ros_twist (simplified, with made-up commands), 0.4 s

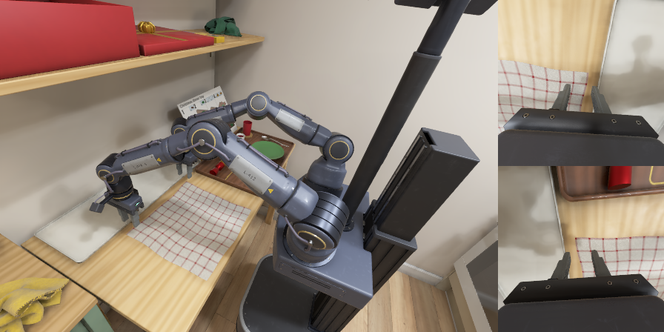R 633 -13 827, -1 0 -100, -100 1 1, 40. L 637 288 825, -2 0 -100, 100 -1 -2, 40. Base. Camera 124 631 1472, 26 -77 -58, -91 -39 11

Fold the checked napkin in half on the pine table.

right_twist: {linear: {x: -0.008, y: 0.002, z: -0.062}, angular: {x: 0.02, y: 0.00, z: -0.02}}
right_gripper: {position: 0.040}
left_twist: {linear: {x: -0.002, y: -0.005, z: -0.060}, angular: {x: 0.00, y: 0.00, z: -0.02}}
left_gripper: {position: 0.040}
cmd_vel: {linear: {x: 0.000, y: 0.000}, angular: {z: 0.000}}
